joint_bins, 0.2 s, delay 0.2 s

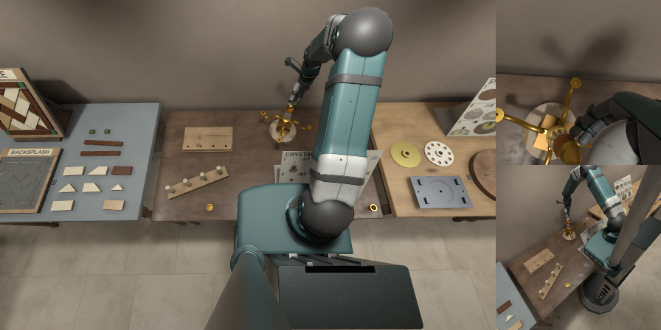R joints 7 49 89 42 35, 584 -30 267, -46 40 -80, 60 -53 -61, 44, tips 15 17 125, 24 76 125, 6 76 125. Torso joints 823. Base. Head 0 69. Camera -4 173 988, 36 0 -93, 0 -100 0

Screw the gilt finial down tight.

122 131 123 131 47 117 128 128 128 128 128 128 128 128 128 128 128 128 128 128 128
